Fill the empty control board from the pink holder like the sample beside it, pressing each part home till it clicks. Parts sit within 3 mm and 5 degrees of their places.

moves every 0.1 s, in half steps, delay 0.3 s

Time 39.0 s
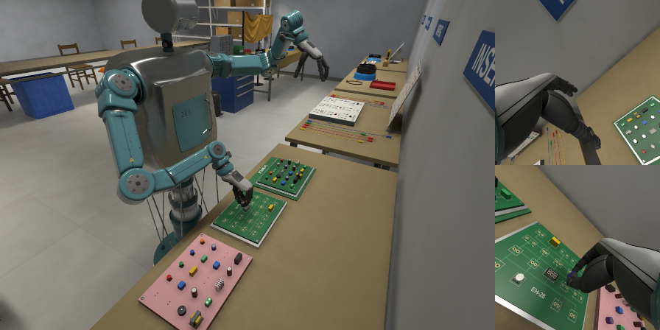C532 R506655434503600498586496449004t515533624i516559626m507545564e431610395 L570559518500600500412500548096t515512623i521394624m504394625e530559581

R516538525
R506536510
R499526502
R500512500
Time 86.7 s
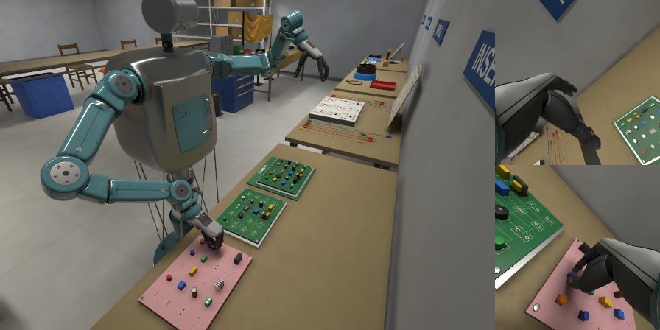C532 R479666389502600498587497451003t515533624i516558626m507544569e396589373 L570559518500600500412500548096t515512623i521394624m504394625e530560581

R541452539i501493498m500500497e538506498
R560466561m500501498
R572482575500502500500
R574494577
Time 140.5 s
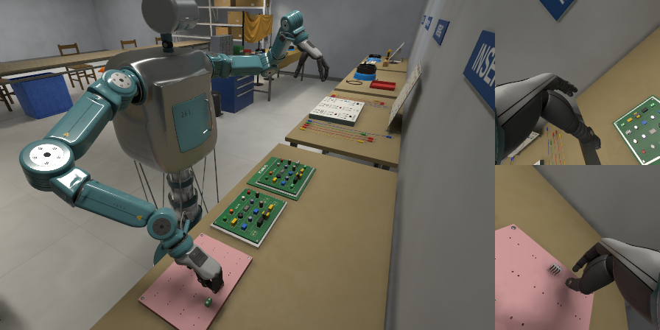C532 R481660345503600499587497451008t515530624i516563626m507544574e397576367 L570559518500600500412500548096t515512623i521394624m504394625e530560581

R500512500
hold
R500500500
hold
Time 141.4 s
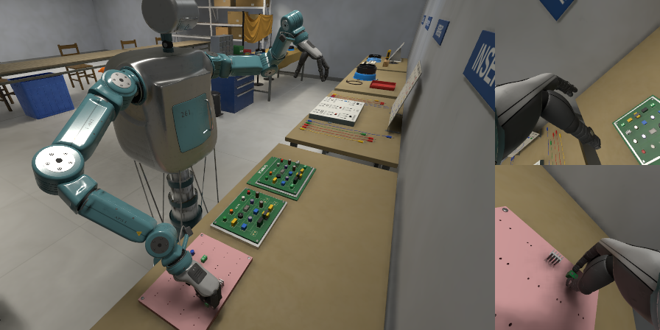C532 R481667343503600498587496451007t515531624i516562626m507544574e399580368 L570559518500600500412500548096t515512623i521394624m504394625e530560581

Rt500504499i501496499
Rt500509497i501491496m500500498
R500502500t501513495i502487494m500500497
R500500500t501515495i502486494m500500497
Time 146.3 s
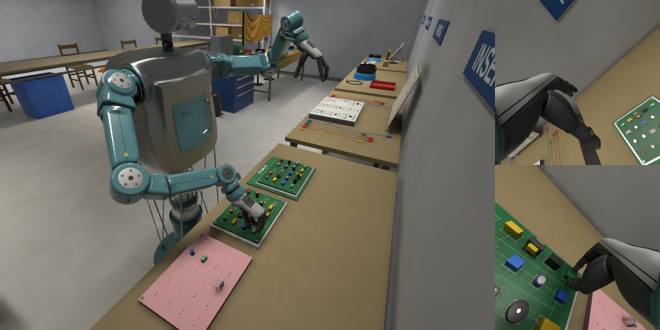C532 R512661405505600495586494450008t515530624i515564626m507543570e426599382 L570559518500600500412500548096t515512623i521394624m504394625e530560581

R410496437504498501500
R408500436m500500501
R410502437501498502500
R412504437501500502500
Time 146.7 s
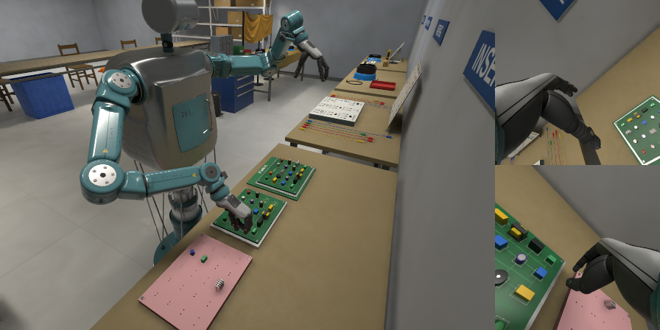C532 R497656394505600496586494450008t515530624i516563625m506543574e411591373 L570559518500600500412500548096t515512623i521394624m504394625e530560581

R420514444
R434526454502500501500
R458538471
R481544486
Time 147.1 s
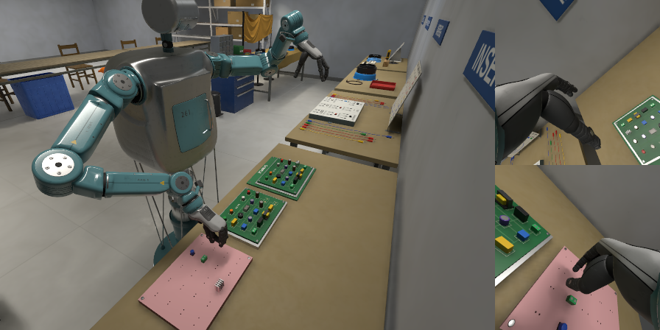C532 R478658381504600497587496451008t515530624i516563625m506543574e393580369 L570559518500600500412500548096t515512623i521394624m504394625e530560581

R495538496
R500526500
hold
R500504500
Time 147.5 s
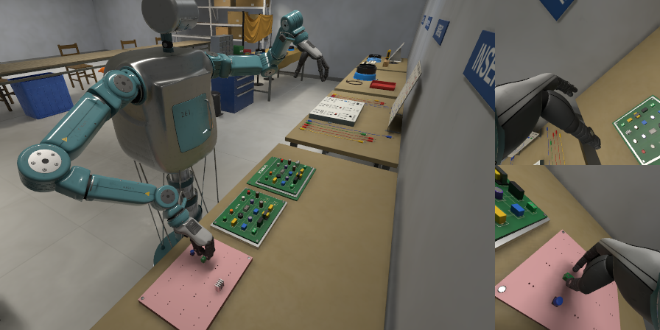C532 R473666377503600498587496451008t515530624i516563625m506543574e390581370 L570559518500600500412500548096t515512623i521394624m504394625e530560581

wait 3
Rt500505500i500495500
R500502500501498502500
Rt500505500i500495500
R501502498500500500500t500505500i501494500
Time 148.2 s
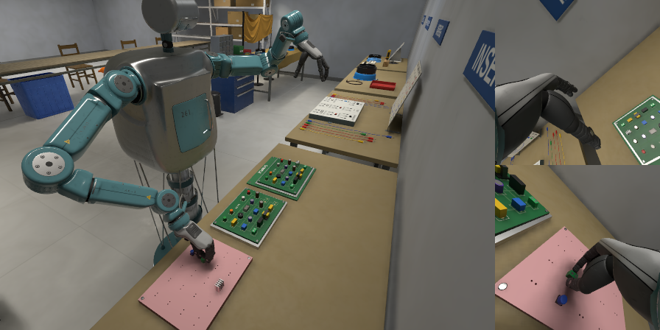C532 R473667378503600498587496451008t515530624i516563625m506543574e390582371 L570559518500600500412500548096t515512623i521394624m504394625e530560581

Rt500502499i500497499
R500500500t500507497i501493497m500500499
Rt501512496i502489496m500500497
Rt501514495i502488495
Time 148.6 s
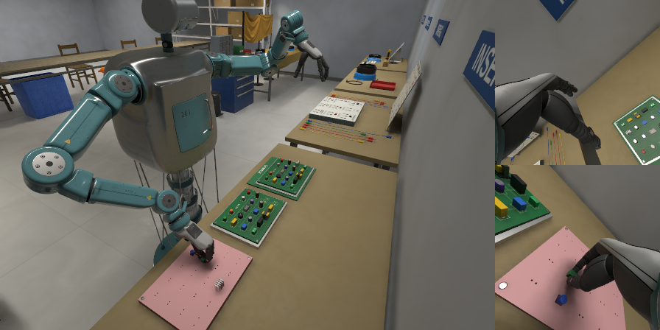C532 R473667377503600498587497451001t515534625i516558626m506543574e390582371 L570559518500600500412500548096t515512623i521394624m504394625e530560581

R500488500t501513496m500500497
R501474502m500500497
R510454509m500500497
R521444523m500500497e509482492
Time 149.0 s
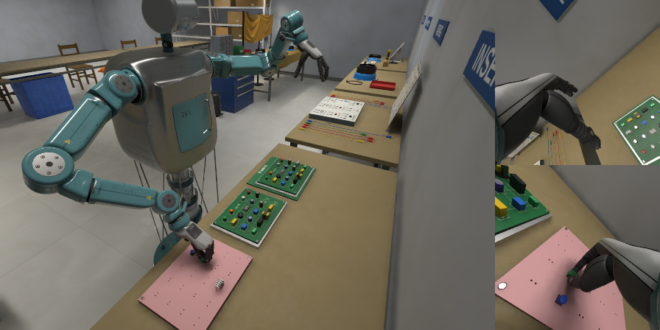C532 R473667378503600498587497451000t515535624i516557625m506543572e390581370 L570559518500600500412500548096t515512623i521394624m504394625e530560581

R543452546e533504495
R562470566t502513496m500500497e556532501
R571486579e574552511
R574494582e582556519
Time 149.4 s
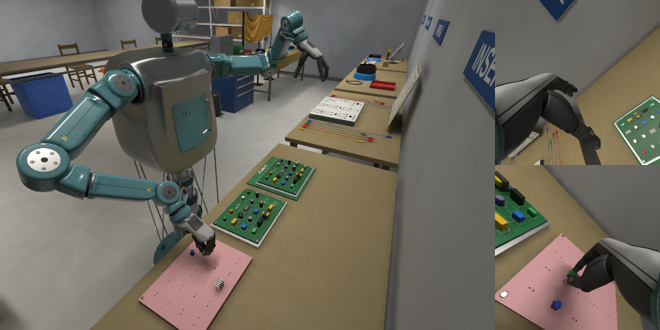C532 R476658380503600498587497451000t515535624i516557625m506544568e392579369 L570559518500600500412500548096t515512623i521394624m504394625e530559581

R574498582m500500497e586556527
R575500580e588552533
R575500580e588546540
R575500580m500501498e589540546
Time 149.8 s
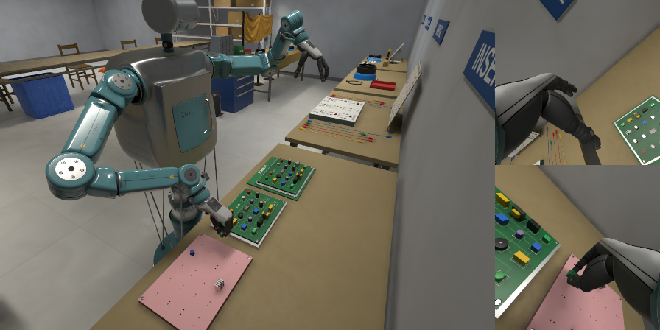C532 R492655399503600498587497451000t515535624i516557625m506544565e409590373 L570559518500600500412500548096t515512623i521394624m504394625e530559581

R573500581e587536552
R573500581e585530558
R574500582e584522563
R575500580e583516567
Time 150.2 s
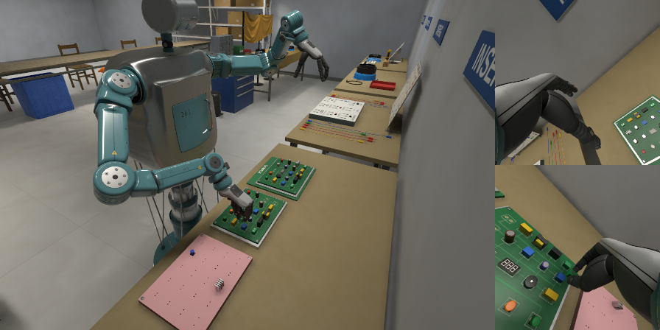C532 R508655415503600498587497451001t515535624i516557625m506545563e428599382 L570559518500600500412500548096t515512623i521394624m504394625e530560581

R575500580e578512570
R571502579e572508575
R565506571499500498500e561502571
R554516559
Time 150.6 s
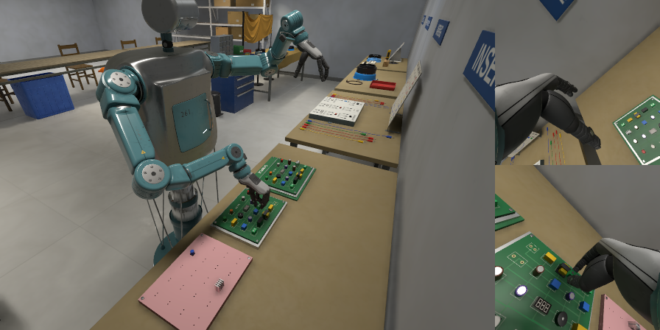C532 R522655430502600498587497451001t515535624i516557625m506545562e445603396 L570559518500600500412500548096t515512623i521394624m504394625e530560581

R537530540
R519538522
R506534508
R502524501
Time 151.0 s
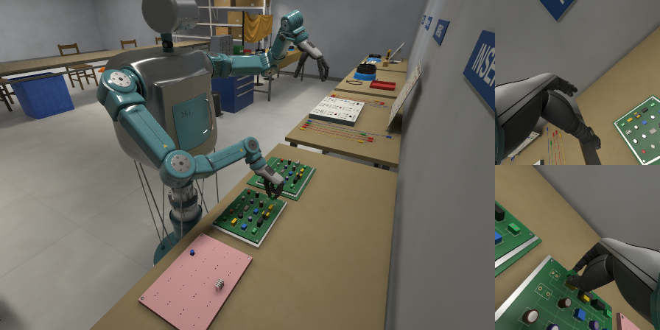C532 R535658444503600498587496451001t515535624i516557625m506545562e456604410 L570559518500600500412500548096t515512623i521394624m504394625e530560581

R500512500
hold
hold
hold
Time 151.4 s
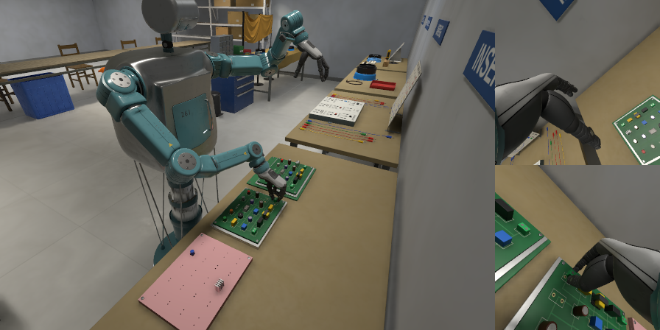C532 R536664445503600498587496451001t515535624i516557625m506545562e456605413 L570559518500600500412500548096t515512623i521394624m504394625e530560581

R498502499498504499500
R498502499496506499500
R498502501
R500504500498502499500
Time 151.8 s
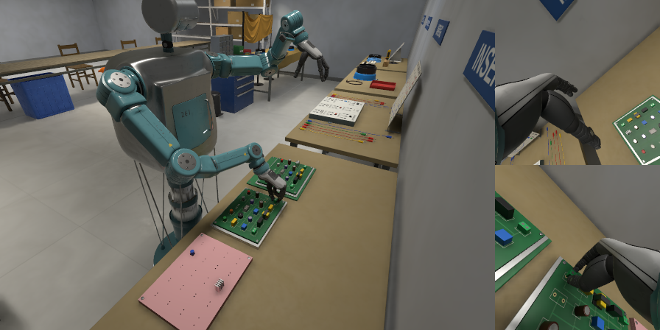C532 R536664445504600497586495450001t515535624i516557625m506545562e456605413 L570559518500600500412500548096t515512623i521394624m504394625e530560581

R500506500
R500508500
R500508500
hold
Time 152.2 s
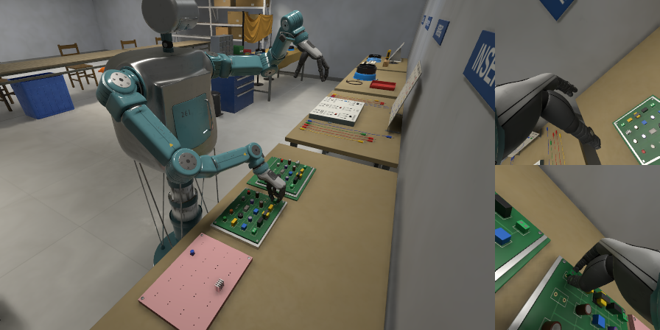C532 R536665445504600496586494448001t515535624i516557625m506545562e456606414 L570559518500600500412500548096t515512623i521394624m504394625e530560581

R500502500
hold
hold
R500500500t501506498i501494498
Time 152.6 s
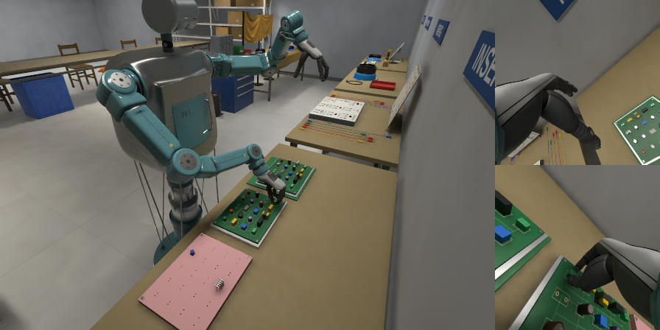C532 R536666445504600496586494448001t515535624i516557625m506545562e456606415 L570559518500600500412500548096t515512623i521394624m504394625e530560581

R500498500t500499500i500499500
Ri500501500
Rt500499500i500502500
Rt500498500i500502500
Rt500497500i499503500
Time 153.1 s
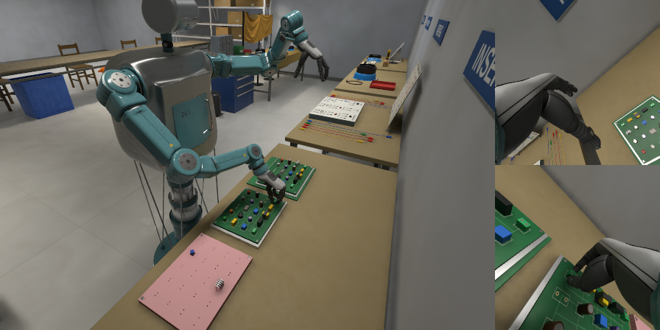C532 R536666445504600496586494449003t515534624i516559625m506545562e456606415 L570559518500600500412500548096t515512623i521394624m504394625e530560581

Rt500492500i499508500m500499504
R500498500i499508500
R500488500t500494500i500507500m500499508
R499474498m500500504
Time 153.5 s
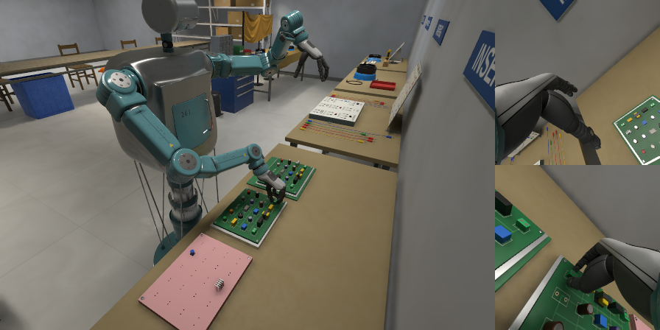C532 R536666445504600496586494448008t515530624i515562625m506545563e456606415 L570559518500600500412500548096t515512623i521394624m504394625e530560581

R490462483498492501500m500500503
R479458463496482501500m500500502e483480437
R468468443492472498500m500500502e467476418
R463484433490466497500m500500502
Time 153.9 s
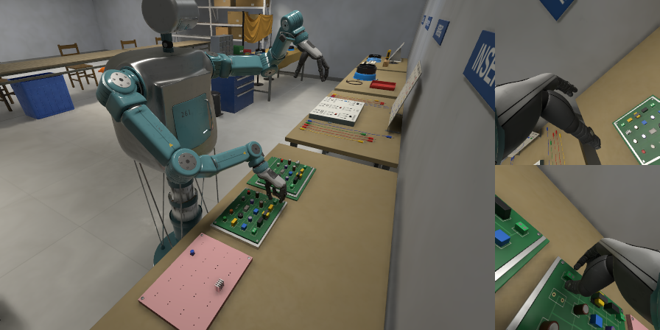C532 R535661444504600495587494450017t515525624i515569625m506544569e455605412 L570559518500600500412500548096t515512623i521394624m504394625e530560581

R460496428490462499500m500500502
R460500428490462499500m500500502
R458502428490464499500m500500502
R459500426490464497500m500500502e439462431
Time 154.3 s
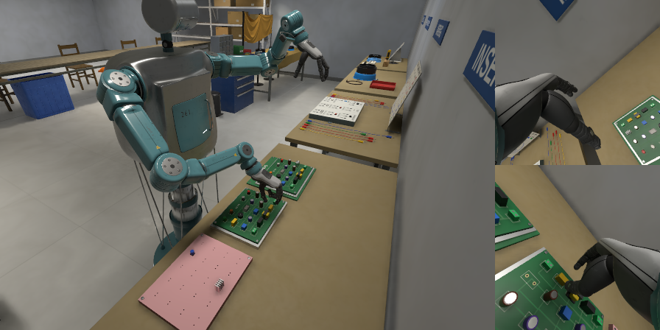C532 R527656429508599489596490475017t515524624i515569625m506543572e446600394 L570559518500600500412500548096t515512623i521394624m504394625e530559581

R461500426490464497500
R461500426492464500500
R460502428492462500500
R459500426490462497500
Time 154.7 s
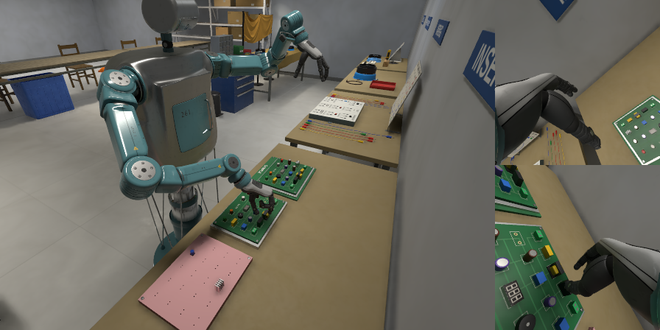C532 R518657414513598484599487502017t515524624i515569625m506543574e433593380 L570559518500600500412500548096t515512623i521394624m504394625e530560581

R459500426490464497500
R458502428490464499500e459442468
R460502428490464499500e473434471
R461500426490462499500
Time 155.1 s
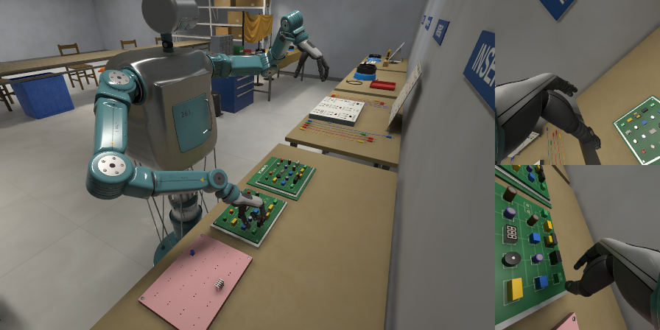C532 R510656398519596481595487529017t515524624i515569625m506543574e420584371 L570559518500600500412500548096t515512623i521394624m504394625e530560581

R460500428492462498500
R461500426490464497500
R461500424490464497500
R459500424490464499500e529440500
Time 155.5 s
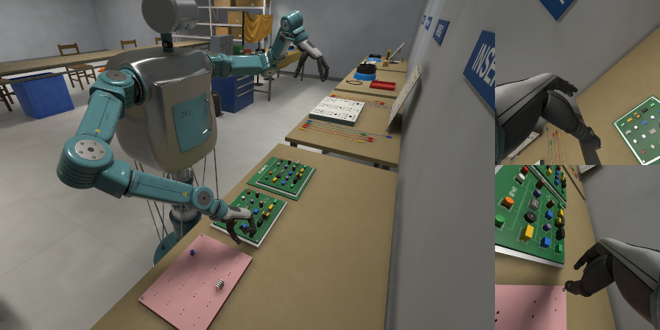C532 R503657385525595481585489552017t515524624i515569625m506543574e417569366 L570559518500600500412500548096t515512623i521394624m504394625e530560581

R459500424490464499500e506474500
R456504427489462501500e494500498
R456508427490464499500e490512499
R460514435490466499500e494526500
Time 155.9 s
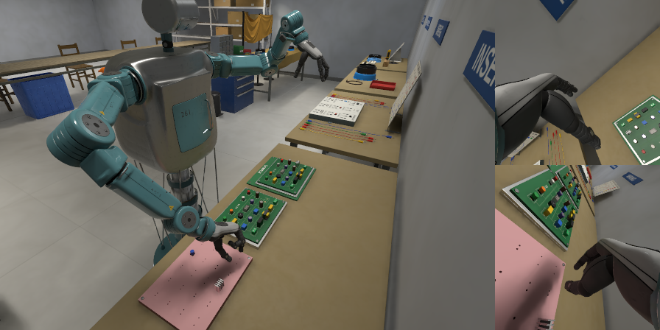C532 R495656369532593481568491572017t515524624i515569625m506543574e421557365 L570559518500600500412500548096t515512623i521394624m504394625e530559581

R473526455494476500500e499538504
R484538475496486501500e507544506
R494536490e507538506
R501526498e503528505
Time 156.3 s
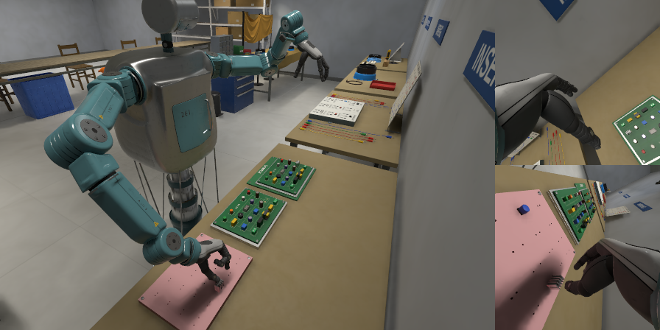C532 R487659356537591483550496587017t515524624i515569625m506543574e419562365 L570559518500600500412500548096t515512623i521394624m504394625e530559581

R502512501
hold
R500500500
hold
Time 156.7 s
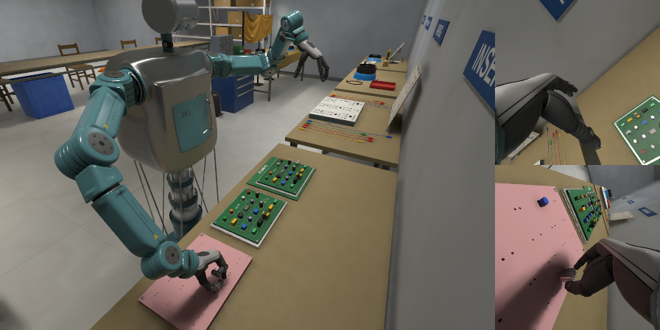C532 R487665355537591483547497588017t515524624i515569625m506543574e420568366 L570559518500600500412500548096t515512623i521394624m504394625e530559581

hold
R500502500t500505500i500496500
hold
R499502502i500495500
Rt500504500i500495500
Rt500499500i500495500
Rt500502499i500498499
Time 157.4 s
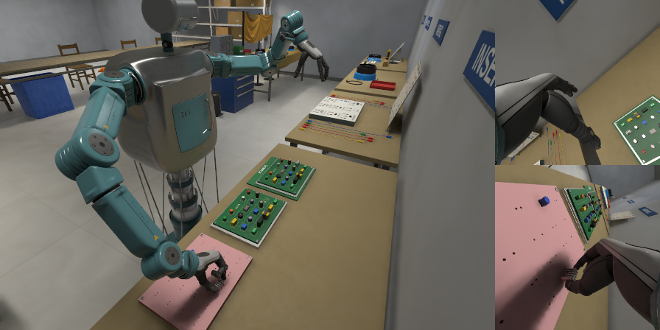C532 R487665355537591483548497588012t515528624i515566625m507543574e420569366 L570559518500600500412500548096t515512623i521394624m504394625e530559581

Rt501508498i501494498m500500498
R500498500t502514496i502490496m500500497
R500488500i502489497e487498496
R499474502t501513497i501488497m500500497e477490493
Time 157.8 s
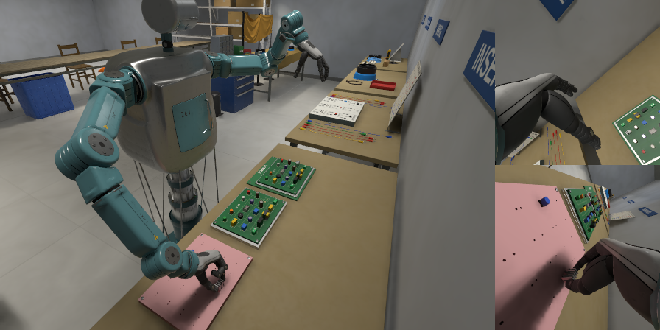C532 R487665355537591483548497588011t515528624i515564625m507543574e420569366 L570559518500600500412500548096t515512623i521394624m504394625e530559581

R505456512m500500497e469476491
R513444527t501512497m500500497
R523452557i502488496m500500497
R532468584502500501500
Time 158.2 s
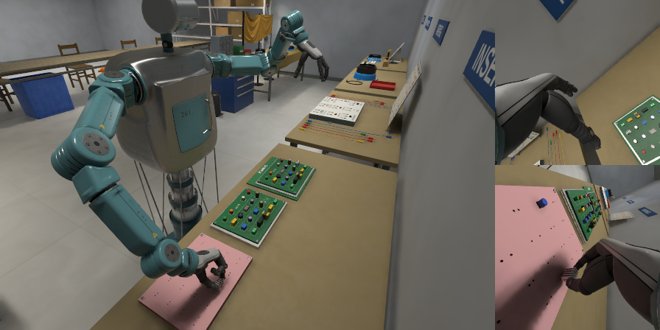C532 R487661355537591483548497588009t515530624i515564625m507543571e416566365 L570559518500600500412500548096t515512623i521394624m504394625e530559581

R540484599m500500497
R542494601
R542498601m500500497
R542500601
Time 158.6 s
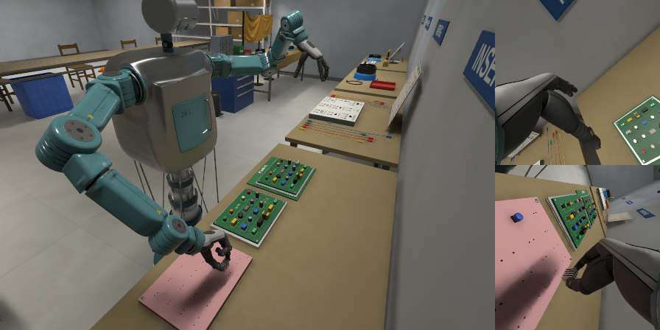C532 R492653369537591483548497588009t515530624i515563625m507544567e416559364 L570559518500600500412500548096t515512623i521394624m504394625e530560581

R540500601
R540500601m500501499
R542500601
R542500601
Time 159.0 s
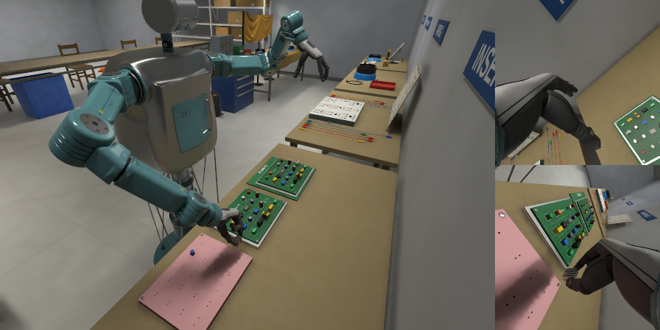C532 R501653390537591483548497588009t515530624i515563625m507544564e426558366 L570559518500600500412500548096t515512623i521394624m504394625e530560581

R540500601
R540500601
R542498601
R542498601
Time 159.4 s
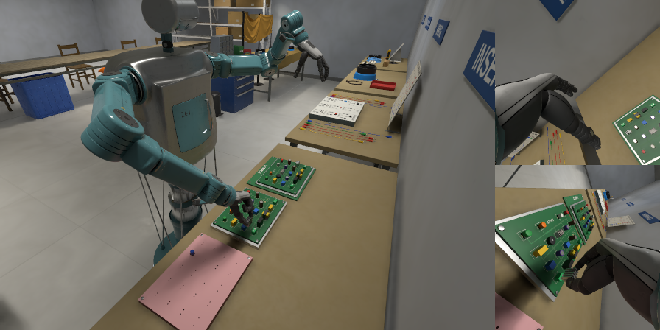C532 R510653411537591483548497588009t515530624i515563625m507544563e441557372 L570559518500600500412500548096t515512623i521394624m504394625e530560581

R540500599
R539502598
R535508589
R531516575
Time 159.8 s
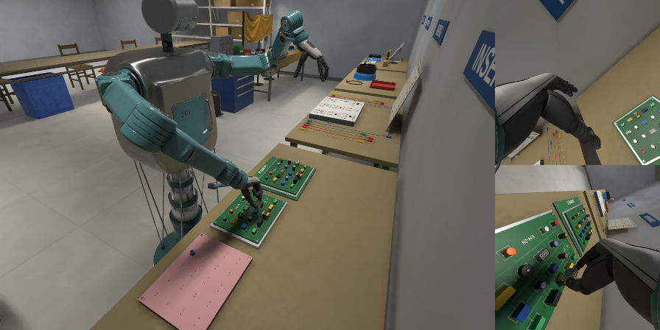C532 R518652432537592483548497588009t515530624i515563625m507544563e457558383 L570559518500600500412500548096t515512623i521394624m504394625e530560581

R521530550
R511538526501500498500e504552516
R504534509e493548502
R500524500e490534497
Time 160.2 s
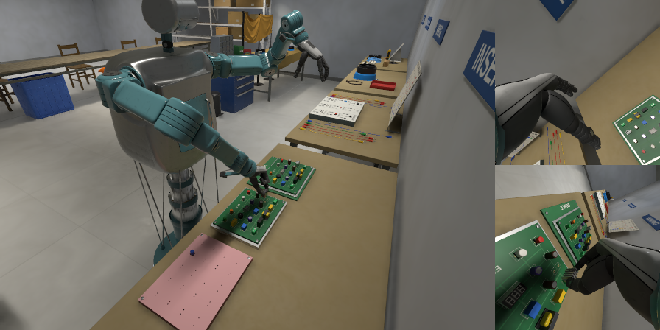C532 R525655449537592483548497588009t515530624i515563625m507544563e467562394 L570559518500600500412500548096t515512623i521394624m504394625e530560581

R500512500e494518498
hold
R500500500
hold
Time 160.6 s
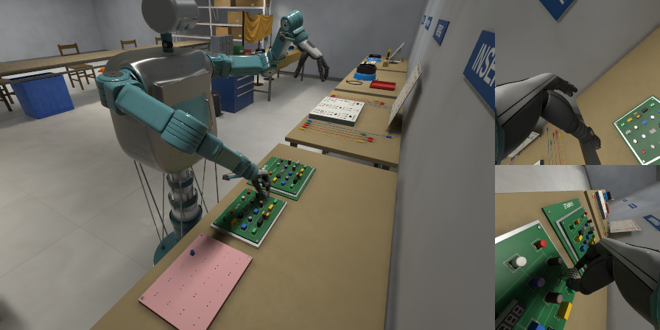C532 R526661451537591483548496588009t515530624i515563625m507544563e466569395 L570559518500600500412500548096t515512623i521394624m504394625e530559581

hold
R501500498501498502500
R499500496
hold
R500502500499500502500
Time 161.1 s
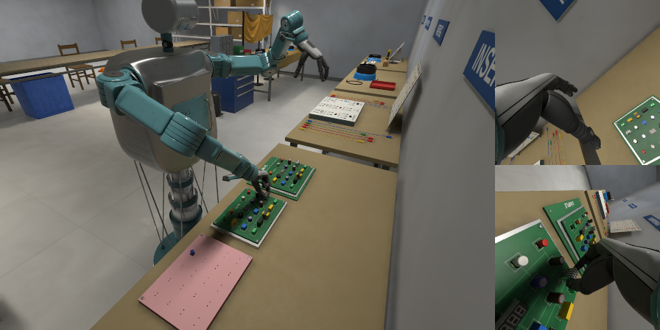C532 R526661451537591484548496588009t515530624i515563625m507544563e466569395 L570559518500600500412500548096t515512623i521394624m504394625e530559581

R499506502
R500508500
R500508500
R500504500t500512497m500501499
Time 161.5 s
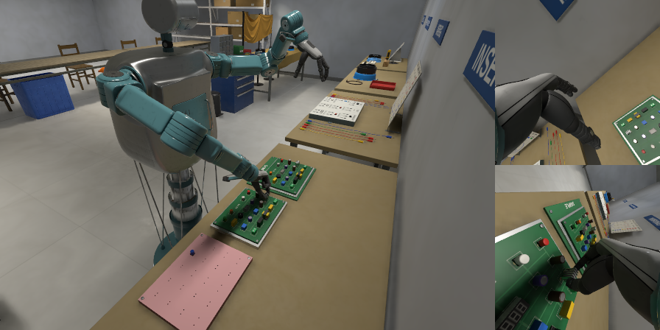C532 R526662451536592484547497588009t515530624i515563625m507544563e466569395 L570559518500600500412500548096t515512623i521394624m504394625e530559581

R500502500
hold
hold
R500500500t500506498i501494498
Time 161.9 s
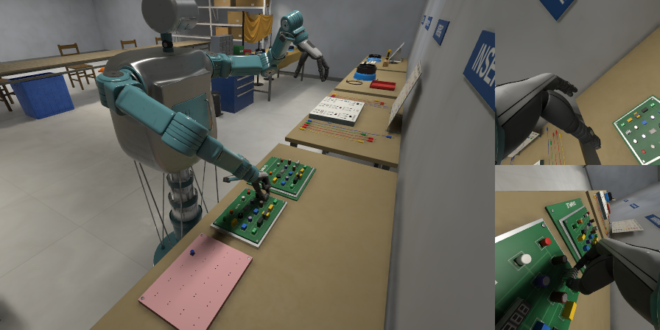C532 R526663451536592484547497588010t515530624i515563625m507545563e466570395 L570559518500600500412500548096t515512623i521394624m504394625e530559581

R500498500t501500500i500500501
Rt500499500i500501500
Rt500498500i500501500
Rt500498500i500502499
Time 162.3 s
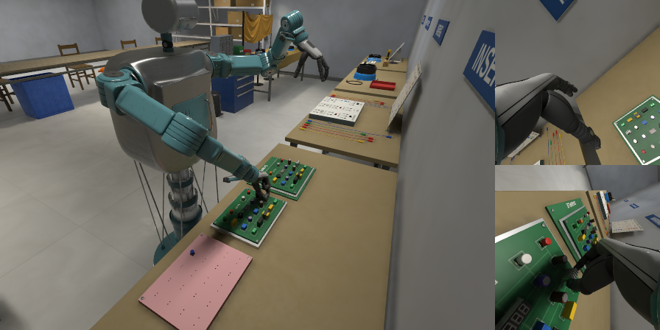C532 R526663451536592484547497588011t514529624i515564625m507545562e466570395 L570559518500600500412500548096t515512623i521394624m504394625e530559581

Rt500497500i500503500
hold
R499500502501500502500m500499504
R502492501507500512500i500501500m500499506
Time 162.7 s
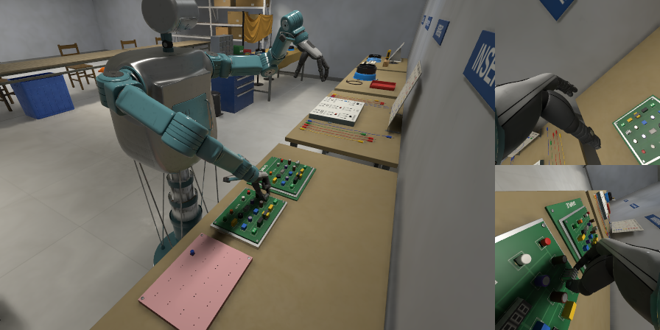C532 R526663451536592484547497588014t514527624i515566625m507545562e466570395 L570559518500600500412500548096t515512623i521394624m504394625e530559581

R504484499514500525500t501499500i500501500
R507480498518500532500m499500506
R507478498519500535500m499501504
R507478496520502533500m500500502
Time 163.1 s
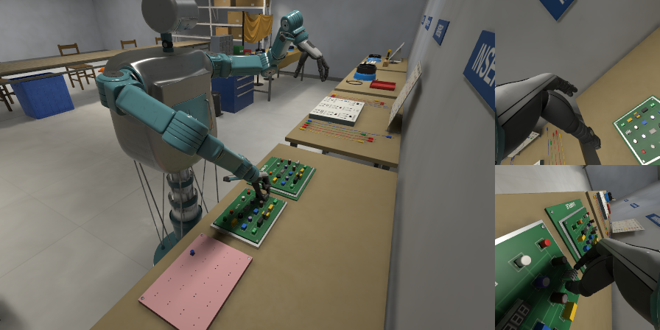C532 R526662451530594487547497588016t514525624i515568625m507544567e469565397 L570559518500600500412500548096t515512623i521394624m504394625e530559581

R505480497517502530500m500500502e517480530
R502490499509500519500m500500502e507498512
R499498498
Rm500500502
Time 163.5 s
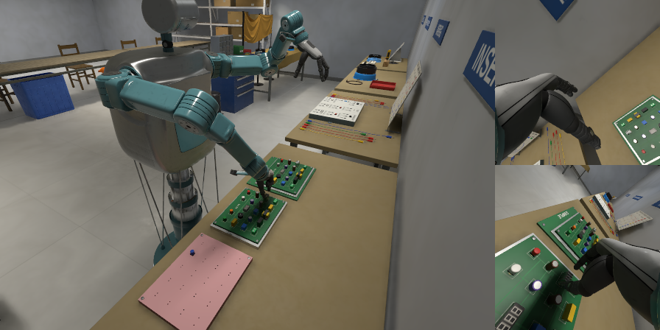C532 R527657451505600502549496587017t515524624i515569625m506544571e474556406 L570559518500600500412500548096t515512623i521394624m504394625e530559581

hold
hold
R500502500t500505500i500495500m500499501
R502502501
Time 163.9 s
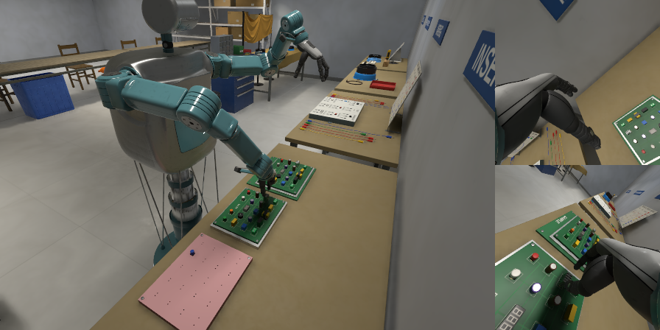C532 R526657451502600503549496587017t515524624i515569625m506544573e474556406 L570559518500600500412500548096t515512623i521394624m504394625e530560580

R502502501i500495500
R500504500t500504500i500495500
R500504500t500504500i500495500
Ri501495500
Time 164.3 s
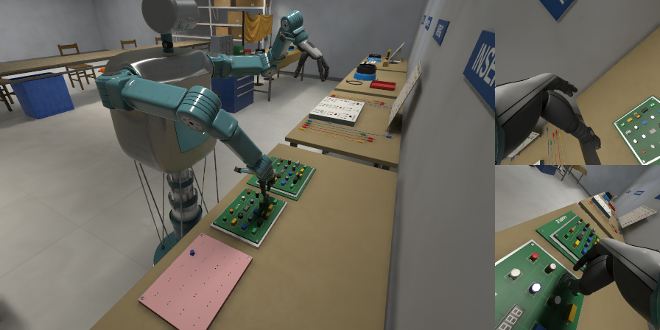C532 R526657451502600503549496587010t515529624i515565625m506543574e474557406 L570559518500600500412500548096t515512623i521394624m504394625e530560580

R500502500t500504500i501494500
R499504502t500504500i501495500
R500504500t499504500i500494500
Rt499504500i500494500
